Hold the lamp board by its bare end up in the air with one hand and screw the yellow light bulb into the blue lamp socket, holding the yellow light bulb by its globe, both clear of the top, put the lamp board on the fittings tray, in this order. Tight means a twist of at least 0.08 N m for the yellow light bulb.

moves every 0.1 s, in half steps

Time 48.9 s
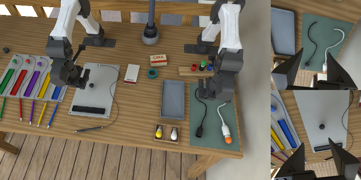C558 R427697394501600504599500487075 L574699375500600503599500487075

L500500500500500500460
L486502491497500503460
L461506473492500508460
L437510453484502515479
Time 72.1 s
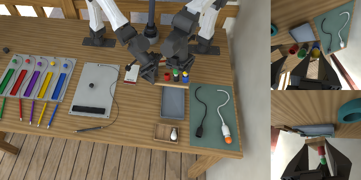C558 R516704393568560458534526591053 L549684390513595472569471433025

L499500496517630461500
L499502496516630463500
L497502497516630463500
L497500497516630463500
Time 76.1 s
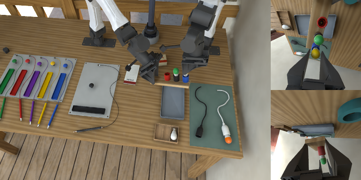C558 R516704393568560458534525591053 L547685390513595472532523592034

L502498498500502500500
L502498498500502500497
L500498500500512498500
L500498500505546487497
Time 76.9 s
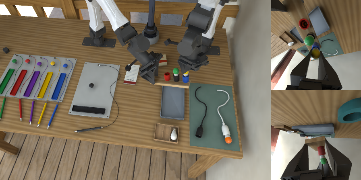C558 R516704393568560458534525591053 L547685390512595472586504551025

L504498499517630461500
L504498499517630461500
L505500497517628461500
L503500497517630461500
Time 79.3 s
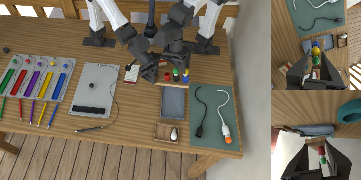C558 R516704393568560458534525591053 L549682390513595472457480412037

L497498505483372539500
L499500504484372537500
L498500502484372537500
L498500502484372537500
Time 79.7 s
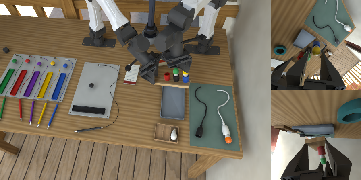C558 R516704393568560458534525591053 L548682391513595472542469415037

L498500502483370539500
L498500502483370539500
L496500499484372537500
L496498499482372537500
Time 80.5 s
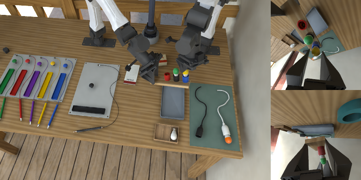C558 R516704393568560458534525591053 L547683391513595472579507561037

L502516492484380537500
L503510497489418524500
L502504498495462511500
hold
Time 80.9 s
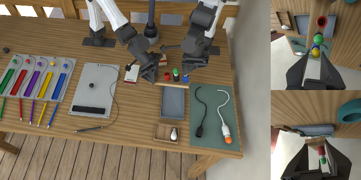C558 R516704393568560458534525591053 L548685390513595472532523592037

L500502500500498502500
hold
hold
L500498502500500500497
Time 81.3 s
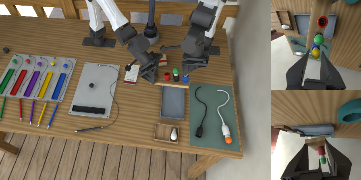C558 R516704393568560458534525591053 L548685390513595472532523592037

hold
L502496502500500500497
L500496500500502500497
L500496500500502500497
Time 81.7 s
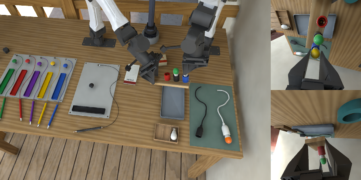C558 R516704393568560458534525591053 L548685390513595472532522592031

L500496500500512498497
L500498500505546487497
L500498502512586474497
L502500502516614467497
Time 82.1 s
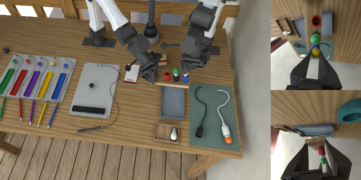C558 R516704393568560458534525591053 L547685390513595472558516580026

L503502503518624463500
L506502501517628461497
L506502501517630461500
L506502501519630461500
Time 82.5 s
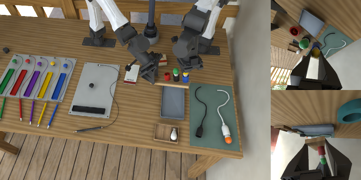C558 R516704393568560458534525591053 L548685390512595471599491512025

L504502501519630459500
L504502499517630459500
L504502499517630459497
L502502498517628459500
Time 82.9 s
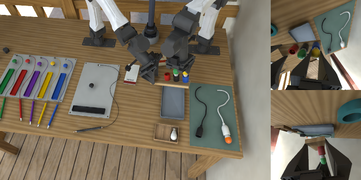C558 R516704393568560458534525591053 L549685390512595471569471433025

L500502498517630459500
L500502498517630461500
L500502498517628461500
L498502498517628461500
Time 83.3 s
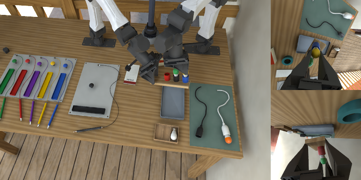C558 R516704393568560458534525591053 L549685389513595472487473404025

L498502498517628461500
L496500499518630463500
L496500499516622465500
L494500501511582476500
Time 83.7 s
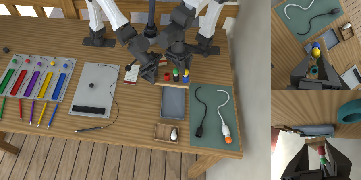C558 R516704393568560458534525591053 L549685389514595472417496445025

L493498503504538491500
hold
hold
L496500501499502504512
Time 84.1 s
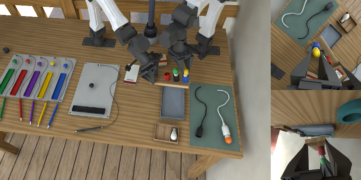C558 R516704393568560458534525591053 L549685389514595472409502459025

L496500501499494506500
L495494503494456517500
L497486503488410528500
L495484503484382535500
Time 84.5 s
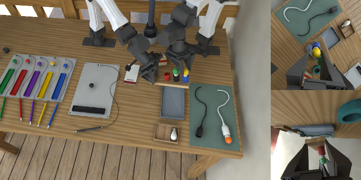C558 R516704393568560458534525591053 L549684389513595472424492436037

L495490505484374537500
L497494505483372539500
L499498506483372539500
L500500502481370539500
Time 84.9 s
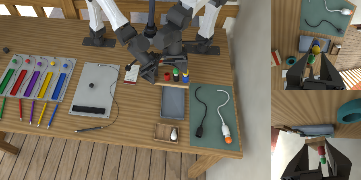C558 R516704393568560458534525591053 L549683390512595472500472404037

L500502502484372537500
L498502502484372537500
L498500502484372537500
L496500501484372537500
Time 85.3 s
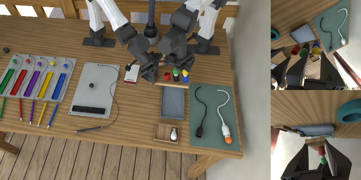C558 R516704393568560458534525591053 L548683391513595472577472442037

L496500501483372539500
L496498499481370539500
L498496500481372539500
L498502500483372539500
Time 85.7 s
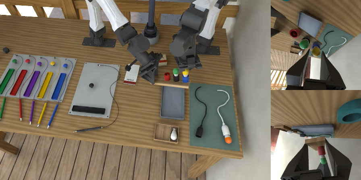C558 R516704393568560458534525591053 L548683391513595472597493523037

L498508498483372539500
L499512494483372539500
L502514492484380535500
L503510495489418524500
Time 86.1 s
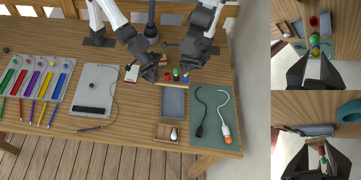C558 R516704393568560458534525591053 L548685390513595472547519586037

hold
hold
hold
L500500500500500500497
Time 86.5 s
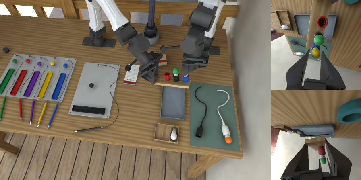C558 R516704393568560458534525591053 L548686390513595472532523592037

hold
L502500500500500500497
L502500500500502500500
L502500500500502500497
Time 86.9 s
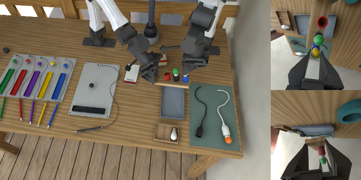C558 R516704393568560458534525591053 L548686390513595472532523592031

L500500500501512496500
L500500502505546487497
L502498500511586476500
L504500499516614467497
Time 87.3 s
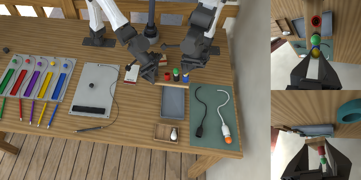C558 R516704394568560458533525591053 L548686390513595472557516580026

L504500501516626463500
L506500499517628461500
L506500499517628461497
L505500497517630461500
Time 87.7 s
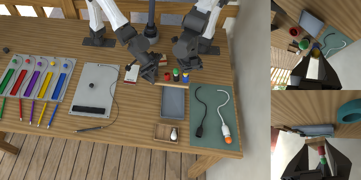C558 R516704393568560458534525591053 L548686391512595472599491511025

L505500497517630461500
L505500497517628461500
L503500497517630461500
L503500497517630461500
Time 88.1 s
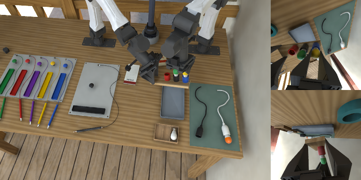C558 R516704393568560458534525591053 L549685390512595472569472433025

L501502496517630461500
L499502496517628461500
L498502498517628461500
L497502497516630463500
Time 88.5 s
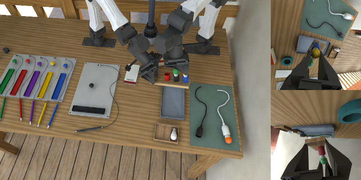C558 R516704393568560458534525591053 L549685389513595472488474404025

L494502499516630463500
L494500499516630463500
L494500501516622465500
L493500503511586476500
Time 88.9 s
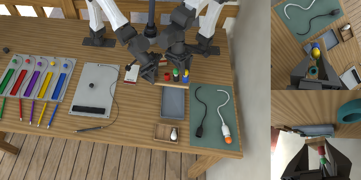C558 R516704393568560458534525591053 L549686388513595472418494443026

hold
hold
hold
L499500504502506498515
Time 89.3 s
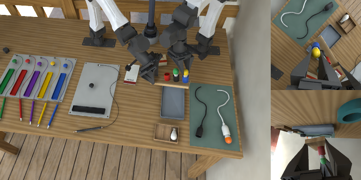C558 R516704393568560458534525591053 L549686389513595471410500457025

hold
hold
hold
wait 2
L495470511
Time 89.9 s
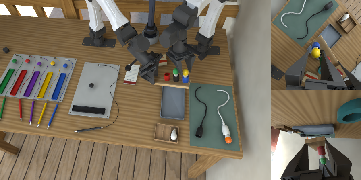C558 R516704393568560458534525591053 L549686389513595472409501459040

L494444519500500502500
L502430517498486510500
R515468489490500492500 L519438508497470516500
R521468488492508490500 L533460499496456520500
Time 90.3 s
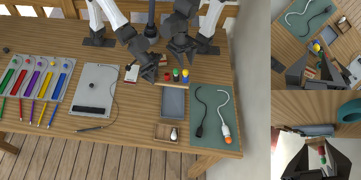C558 R516704393568560457534525590053 L550675391512595472413496451040

R527470488496518489500 L543480489495448523500
R534470487499528485500 L549492482494444525500
R540472484501536486500 L552496479494444527500
R544474485505544485500 L552498479494444527500
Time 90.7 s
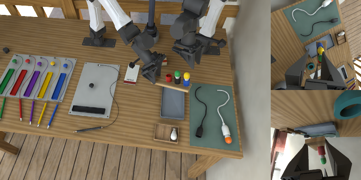C558 R519704393561561449550521584053 L558673388507596472436483425040

R549476484507550485500 L554498479494446527500
R548478486507554485500 L553500481494446525500
R550480488507554485500 L553500481494446525500
R549482490507554485500 L551502481494444525500
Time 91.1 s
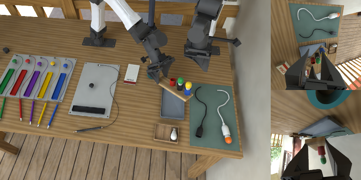C558 R524705393543564437575513564053 L568673384501595470470472409040

R549484490509556486500 L551502481494444525500
R547486490509556486500 L549500480494444525500
R545486490509556488500 L550498478494444525500
R543488491509556488500 L550498476492444527500
